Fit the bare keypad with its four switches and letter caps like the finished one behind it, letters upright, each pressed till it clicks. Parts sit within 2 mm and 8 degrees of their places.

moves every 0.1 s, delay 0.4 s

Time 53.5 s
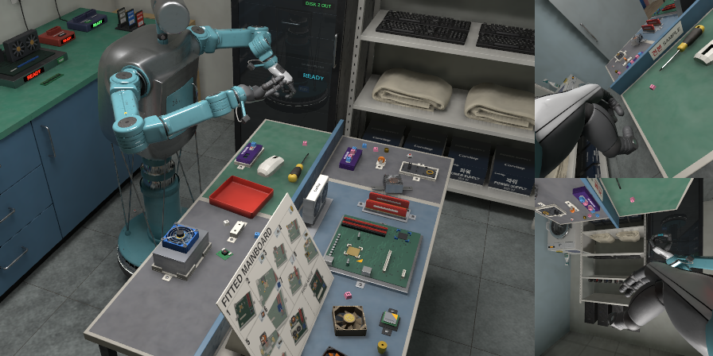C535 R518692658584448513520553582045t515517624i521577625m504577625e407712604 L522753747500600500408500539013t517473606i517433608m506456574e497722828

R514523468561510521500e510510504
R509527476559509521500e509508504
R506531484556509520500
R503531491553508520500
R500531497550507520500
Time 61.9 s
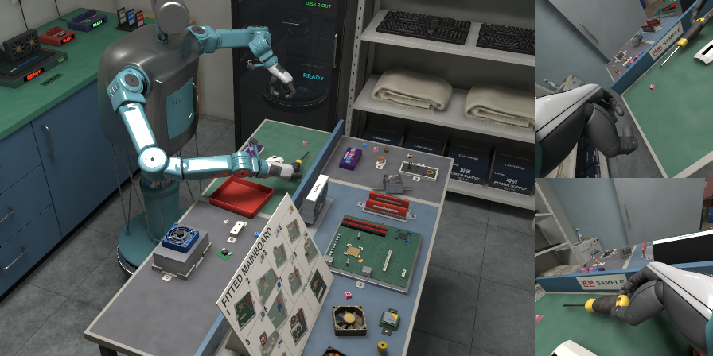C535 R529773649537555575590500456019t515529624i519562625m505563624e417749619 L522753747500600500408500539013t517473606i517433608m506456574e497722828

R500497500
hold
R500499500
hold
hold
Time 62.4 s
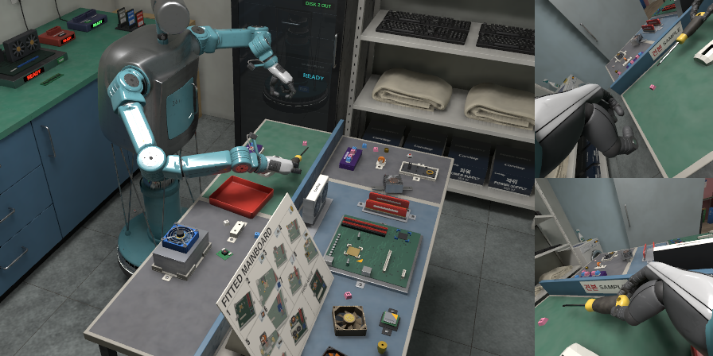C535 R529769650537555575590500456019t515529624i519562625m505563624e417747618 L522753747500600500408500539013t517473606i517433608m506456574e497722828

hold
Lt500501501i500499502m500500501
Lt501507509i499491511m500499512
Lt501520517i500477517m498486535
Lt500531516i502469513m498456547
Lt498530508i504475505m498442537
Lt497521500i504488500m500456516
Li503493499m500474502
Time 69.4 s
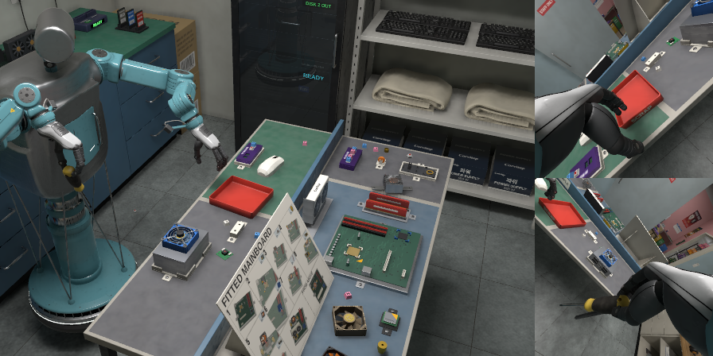C535 R372717565494599488592500462019t514529624i519562625m504564624e305706539 L459762640500600500411500545066t516494624i521413625m504413625e426727723

hold
Ri497476489
hold
hold
Ri500473487 L502503498
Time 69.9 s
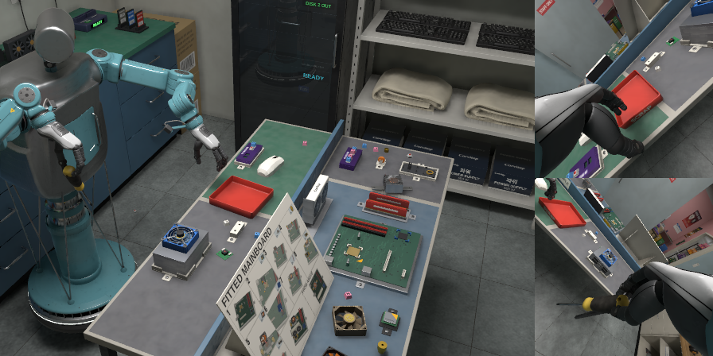C535 R372717565494599487592500462019t515529624i523561625m504564624e305706539 L458762640500600500411500545066t516494624i521413625m504413625e426727723

L504508495
L508516490
L511523488
L509529490
L505532494
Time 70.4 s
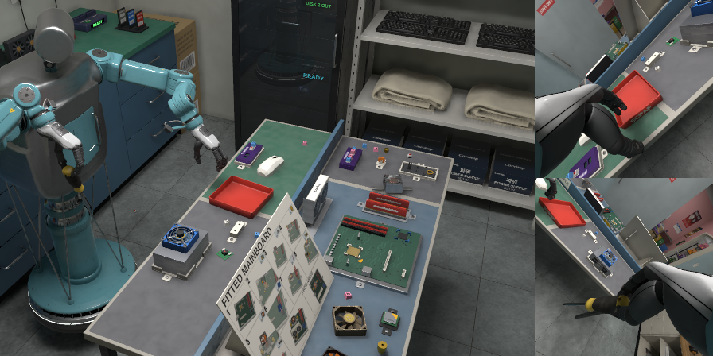C535 R372717565494599487592500462019t515529624i519562625m503563624e304706539 L459762640500600500411500545066t516494624i521413625m504413625e425727722

L502527498
L500519500
L500510500
L500504500
L498501501
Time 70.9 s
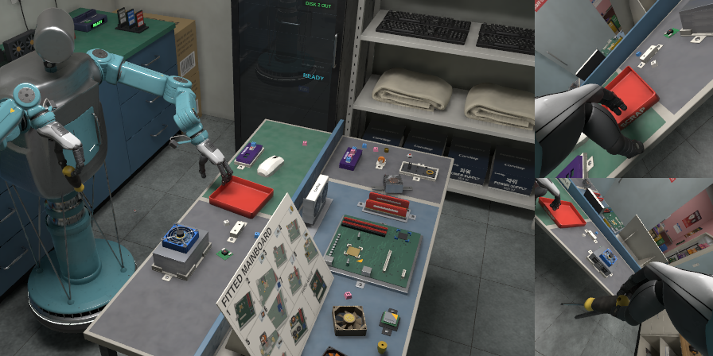C535 R372717565494599487592500462019t515529624i521561625m504564624e304706539 L463775635499600500411499545066t516494624i521413625m504413625e424733717

L495500502
L491500504500499500500
L487500505
L483500506500499500500e501500509
L480500507500499500500
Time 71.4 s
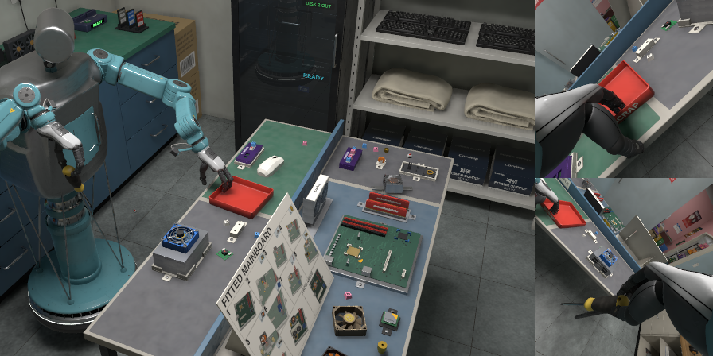C535 R372717565494599487592500462019t515529624i521561625m504564624e304706539 L463780635500600500411500545066t516494624i521413625m504413625e423736718

L480500508500499500500
L480500508500499500500
L480500508500498500500
L480500508
L480500507
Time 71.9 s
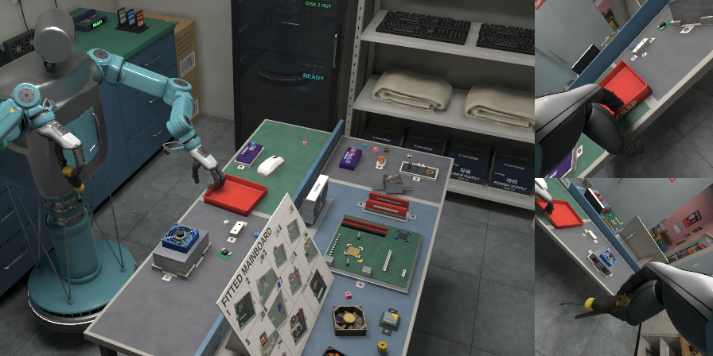C535 R372717565494599487592501462019t515529624i521561625m504564624e304706539 L455780638500600500410500544066t516494624i521413625m504412625e423736722

L480500508500499501500
L480500507
L482500507501499500500
L486500505501499500500e500499502
L491500503
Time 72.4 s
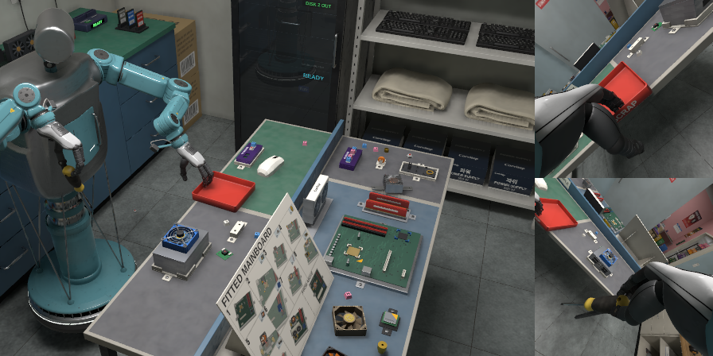C535 R372717565494599487592500462019t515529624i521561625m504564624e304706539 L444780642500600500409501542066t516494624i521413625m504412625e422739726

hold
L499500501
L502496499
L504491497
L503484496
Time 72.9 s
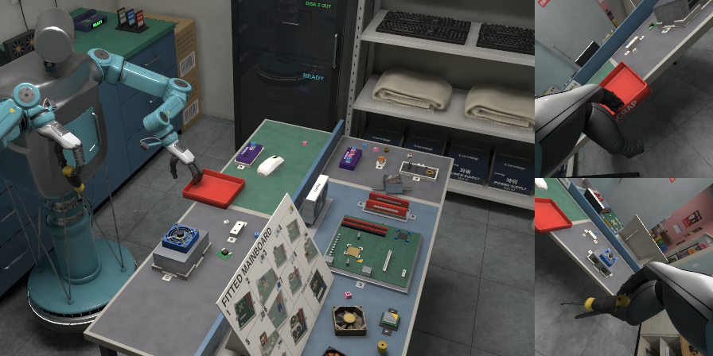C535 R372717565494599487592500462019t515529624i521561625m504564624e304706539 L436780645500600500408500540066t516494624i521413625m504412625e421740728

L500479496
L499479496
Rt503537483 L499483497
L499488498
L499492499
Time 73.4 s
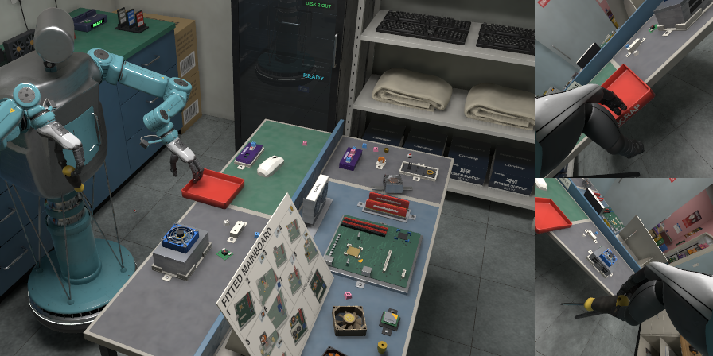C535 R372717565494599487592500462019t515529624i521561625m504564624e304706539 L437777644500600500408500540066t516494624i521413625m504413625e422738727

hold
hold
hold
hold
hold
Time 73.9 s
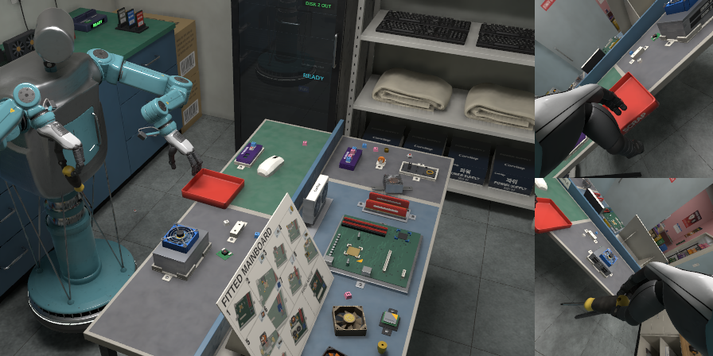C535 R372717565494599487592500462019t515529624i521561625m504564624e304706539 L436769643500600500408500540066t516494624i521413625m504413625e423735724

L500501499499500498500
L499502499497500495500
L499505499495500490500
L498507498494500486500
L497508497493501484500e497508506
L497508497492501483500
L497509497492501483500
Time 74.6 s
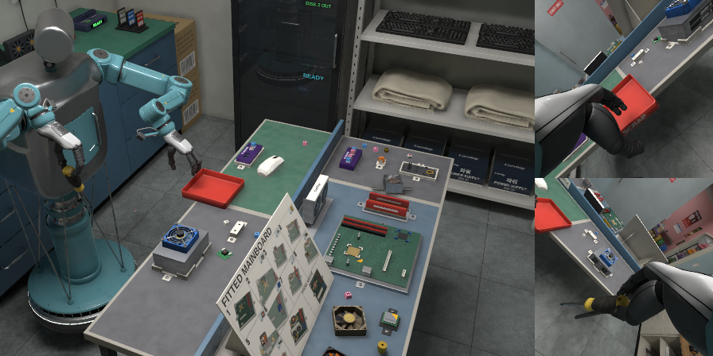C535 R372717565494599487592500462019t515529624i521561625m504564624e304706539 L436769642505600497409506540066t516494624i521413625m504413625e423735725

L497509497492501484500
L498509497492501483500
L498509497492501483500
L499509497492501483500e494512500
L500510497492500483500
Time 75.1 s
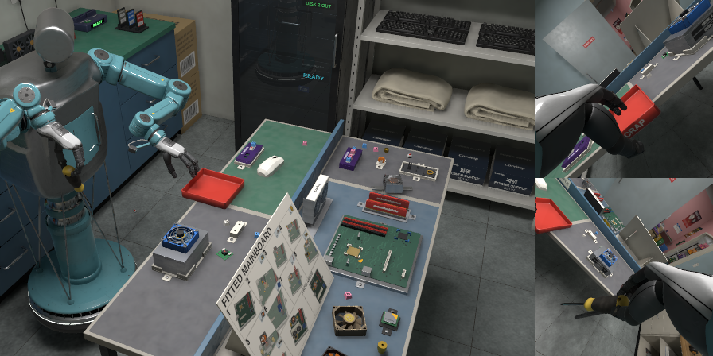C535 R372717565494599487592500462019t515529624i521561625m504564624e304706539 L436773640532594485415535539066t516494624i521413625m504413625e421741728

L503510496492500483500
L505510495492500483500
L507510494492500483500
L509511494492500483500e493510491
L509511494492500483500
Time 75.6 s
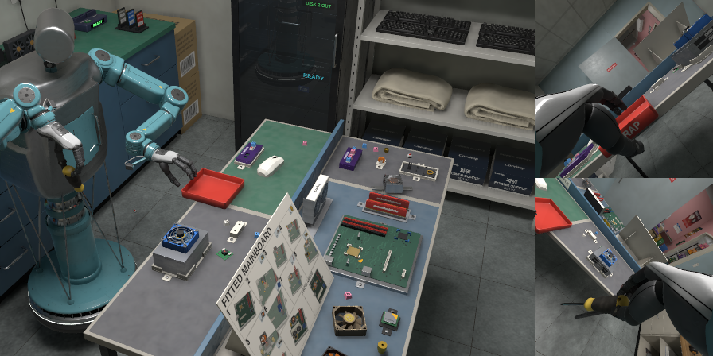C535 R372717565494599487592500462019t515529624i521561625m504564624e305706539 L437778638560574471433567531066t516494624i521413625m504413625e417749728

L509511494492500484500
L507510495494501486500
L506507496495501489500
L504505497496500493500
L503503498497500495500
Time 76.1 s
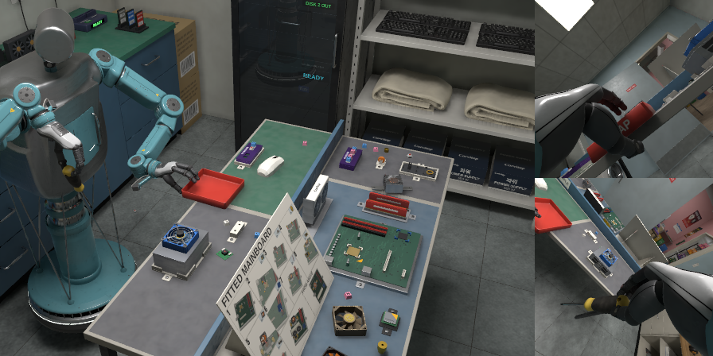C535 R372717565494599487592500462019t515529624i521561625m504564624e305706539 L442782634580547462457588520066t516494624i521413625m504413625e413755724

hold
hold
hold
L501500500
hold
